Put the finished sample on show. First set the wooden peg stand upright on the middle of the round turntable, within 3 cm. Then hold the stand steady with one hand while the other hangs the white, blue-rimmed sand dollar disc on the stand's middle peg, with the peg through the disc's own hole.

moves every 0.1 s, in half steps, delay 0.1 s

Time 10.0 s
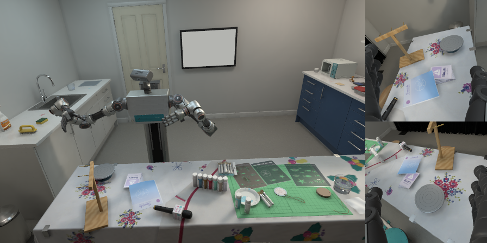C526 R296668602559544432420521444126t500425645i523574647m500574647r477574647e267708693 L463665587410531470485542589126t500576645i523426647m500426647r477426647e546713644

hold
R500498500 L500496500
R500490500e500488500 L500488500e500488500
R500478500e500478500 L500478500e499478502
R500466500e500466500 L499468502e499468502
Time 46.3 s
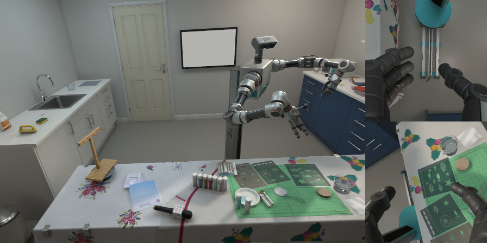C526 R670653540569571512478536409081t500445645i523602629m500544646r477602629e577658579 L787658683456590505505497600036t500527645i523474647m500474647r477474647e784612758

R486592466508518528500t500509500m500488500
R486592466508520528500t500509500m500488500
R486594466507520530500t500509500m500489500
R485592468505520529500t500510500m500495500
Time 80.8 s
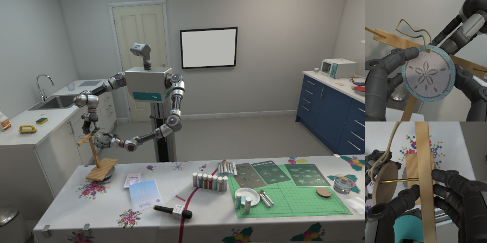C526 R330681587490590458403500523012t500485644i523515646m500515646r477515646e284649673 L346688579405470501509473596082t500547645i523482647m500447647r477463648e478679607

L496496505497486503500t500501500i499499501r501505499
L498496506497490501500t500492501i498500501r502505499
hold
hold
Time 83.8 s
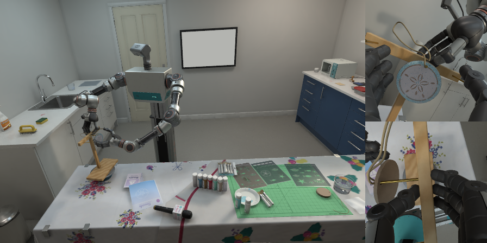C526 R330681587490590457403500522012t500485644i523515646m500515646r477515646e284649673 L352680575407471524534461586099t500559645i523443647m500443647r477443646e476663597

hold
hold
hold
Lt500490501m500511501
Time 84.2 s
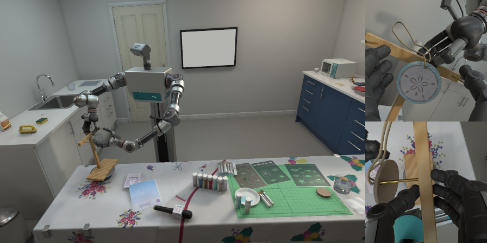C526 R330681587490590457403500522012t500485644i523515646m500515646r477515646e284649673 L352680575408471525535461585098t500559645i523443647m500443647r477443646e475663597

Lt500480502m500513501
L500500500t500480502m500513501
Rt500518492m500487494 Lt500481500m500512500
Lt500481499m500511500
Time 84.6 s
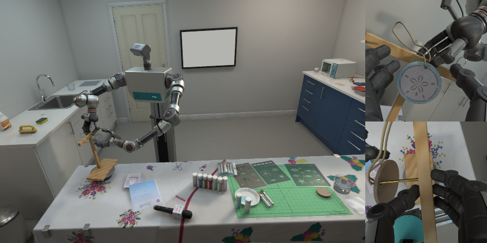C526 R330681587490590457403500522012t500485644i523515646m500515646r477515646e284649673 L352680575408471525535461585070t500543647i523443647m500455648r477443646e475663597

Lt500482498m500510500
Lt500484498m500509500
Lt500486499m500508500
Lm500508500
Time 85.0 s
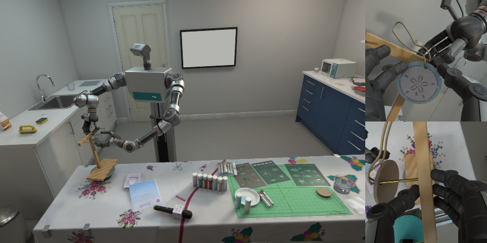C526 R330681587490590457403500522012t500485644i523514646m500515646r477515646e284649673 L352680575408471525535461585039t500524645i523443647m500467648r477443646e475663597

Lm500508500
Lm500508500
Lm500508500
Lt500498500i500508500m500507499r500508500
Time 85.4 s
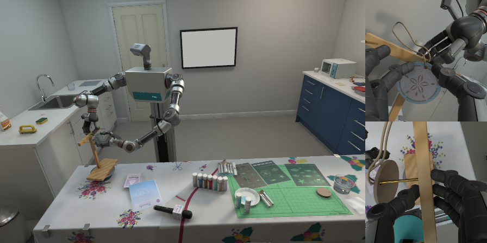C526 R330681587490590457403500522012t500485644i523514646m500515646r477515646e284649673 L352680575408471525535461585024t500517645i523443647m500475648r477443646e475663597

Lm500508499
hold
hold
hold
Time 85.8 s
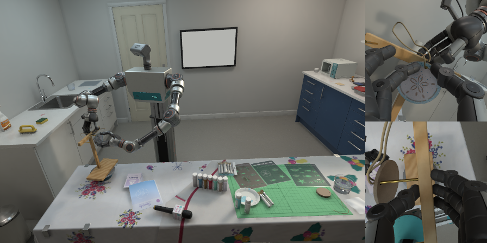C526 R330681587490590457403500522012t500485644i523514646m500515646r477515646e284649673 L352680575408471525535461585013t500515645i523450647m500484647r477450646e475663597

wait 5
L497500501495500503500
L497502501485500508500
L496502501477500512500
L495502503471500512500
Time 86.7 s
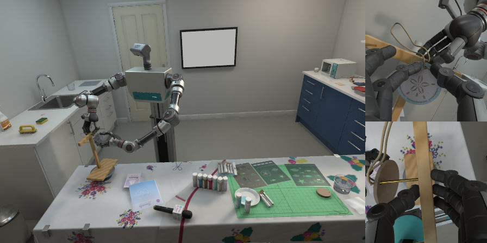C526 R330681587490590457403500522012t500485644i523514646m500515646r477515646e284649673 L352680575408470527536467587012t500515645i523450647m500485647r477450646e474663597

L494502504470500514500
L494504504473500512500
L492502504482500509500
L493500502492500504500
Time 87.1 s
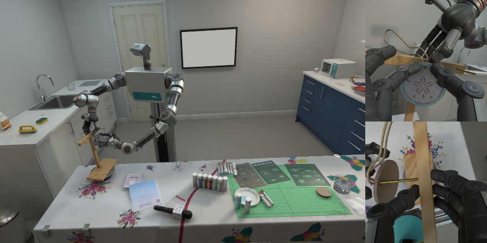C526 R330681587490590457403500522012t500485644i523514646m500515646r477515646e284649673 L351680576411468532538487592012t500515645i523450647m500485647r477450646e468665599

L492500504
L492500504t500499500
L492500504
L492500504t500499499
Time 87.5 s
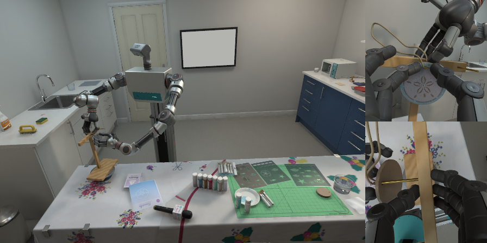C526 R330681587490590457403500522012t500485644i523514646m500515646r477515646e284649673 L349681577412468534538493592012t500515645i523450647m500485646r477450646e466665600

L492500504
L492500504t500500499
L493502502t500502500m500500501
L491502501
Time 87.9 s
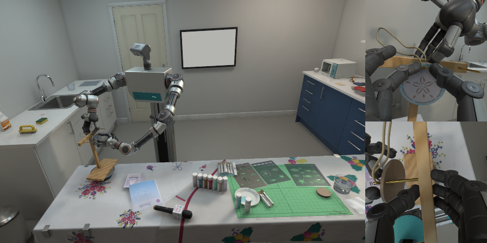C526 R330681587490590457403500522012t500485644i523514646m500515646r477515646e284649673 L348681577412468534538493592011t500514644i523450647m500485647r477450646e465665600

L491500501
L491500501
L493500502
L493500502
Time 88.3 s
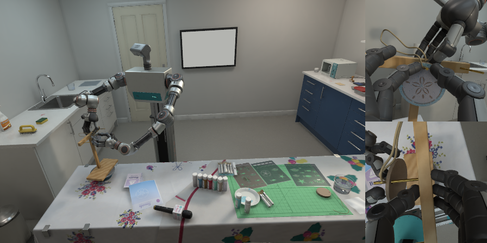C526 R330681587490590457403500522012t500485644i523514646m500515646r477515646e284649673 L346681578412468534538493592011t500515644i523450647m500486647r477450646e463666601

L493500502
L493502502
L493502502
hold
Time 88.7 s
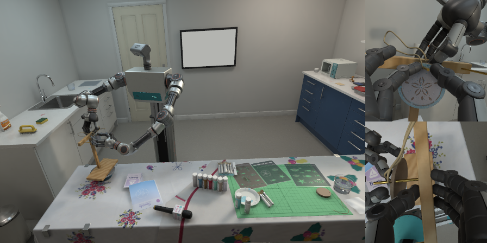C526 R330681587490590457403500522012t500485644i523514646m500515646r477515646e284649673 L345681578412468534538493592012t500515644i523450647m500486647r477450646e461666601

hold
hold
hold
hold
